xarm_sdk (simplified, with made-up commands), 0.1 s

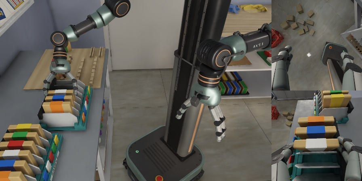R 493 -222 126, 35 58 -74, 86 -52 0, 109, tips 0 -65 146, 12 62 147, -12 61 147. L 204 308 222, 16 16 -98, 21 -97 -12, 126, tips 0 75 145, 12 -74 147, -12 -74 147. Base. Camera 621 559 741, -43 -63 -65, -82 57 0
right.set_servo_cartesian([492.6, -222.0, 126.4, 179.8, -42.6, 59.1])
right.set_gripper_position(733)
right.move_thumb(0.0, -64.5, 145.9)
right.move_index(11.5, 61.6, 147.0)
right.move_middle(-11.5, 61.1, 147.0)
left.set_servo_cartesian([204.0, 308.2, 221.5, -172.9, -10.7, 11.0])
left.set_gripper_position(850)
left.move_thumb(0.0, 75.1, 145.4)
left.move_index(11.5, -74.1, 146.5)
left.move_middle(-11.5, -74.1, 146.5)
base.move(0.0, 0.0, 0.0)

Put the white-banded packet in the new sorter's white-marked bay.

right.set_servo_cartesian([492.5, -222.1, 126.5, 179.8, -42.6, 59.1])
right.set_gripper_position(745)
right.move_thumb(0.0, -66.1, 145.9)
right.move_index(11.5, 63.2, 147.0)
right.move_middle(-11.5, 62.6, 146.9)
left.set_servo_cartesian([204.0, 308.0, 221.6, -172.9, -10.7, 11.0])
